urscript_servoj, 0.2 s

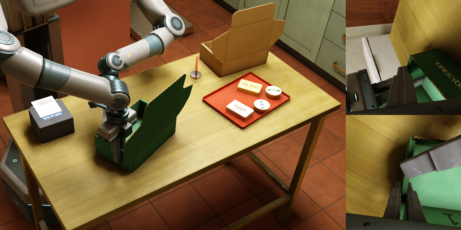R joints 86 27 -114 83 -90 63 -133, 652 -165 37, 0 1 -100, -17 98 1, 10. L joints 47 15 -82 105 3 -52 144, 596 -171 91, 63 -62 -48, -33 35 -88, 0. Torso joints 767. Base. Camera 1474 -833 1148, -50 56 -66, 71 70 6
servoj([1.5057, 0.4625, -1.9983, 1.4499, -1.5711, 1.1045, -2.3160]) # right
rq_move(236) # right
servoj([0.8223, 0.2648, -1.4240, 1.8407, 0.0577, -0.9104, 2.5051]) # left
rq_move(255) # left
set_torso([0.767])
set_base([0.000, 0.000, 0.0000])

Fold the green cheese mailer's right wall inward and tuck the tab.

servoj([1.4801, 0.4512, -2.0027, 1.4231, -1.5732, 1.0882, -2.3276]) # right
rq_move(242) # right
servoj([0.8356, 0.2513, -1.4490, 1.7926, 0.1262, -0.9139, 2.4898]) # left
rq_move(250) # left
set_torso([0.763])
set_base([0.000, 0.000, 0.0005])
